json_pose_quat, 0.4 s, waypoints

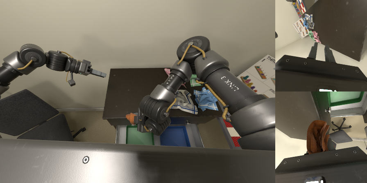R 318 23 473, 35 45 -82, -92 1 -39, 26. L 507 212 608, 13 -82 -56, 48 55 -68, 24. Base. Camera 120 3 1051, 54 2 -84, 4 -100 0
{"right": {"position": [0.318, 0.023, 0.473], "rotation": [0.299, -0.704, 0.644, 0.023], "gripper": 0.026}, "left": {"position": [0.507, 0.212, 0.608], "rotation": [0.174, 0.192, 0.863, -0.434], "gripper": 0.024}, "base": [0.000, 0.000, 0.000]}

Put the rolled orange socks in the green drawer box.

{"right": {"position": [0.296, 0.020, 0.463], "rotation": [0.297, -0.704, 0.644, 0.025], "gripper": 0.025}, "left": {"position": [0.505, 0.215, 0.618], "rotation": [0.231, 0.323, 0.842, -0.364], "gripper": 0.027}}
